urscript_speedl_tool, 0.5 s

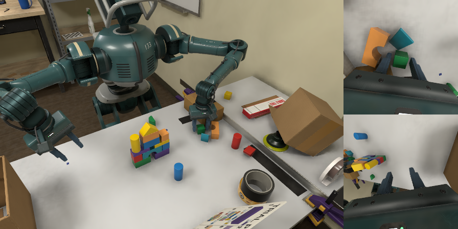R -295 509 466, 25 95 21, -71 32 -63, 46. L 133 717 794, 0 100 1, -99 0 -16, 50. Base. Camera 744, 0 63 78, 100 0 0

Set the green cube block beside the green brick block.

speedl(in_tool([0.000, 0.000, 0.000, 0.00, 0.00, 0.00]), a=5) # right
rq_move(148) # right
speedl(in_tool([0.000, 0.000, 0.003, 0.00, 0.00, 0.00]), a=5) # left
rq_move(229) # left
set_base([0.000, 0.000, 0.000])
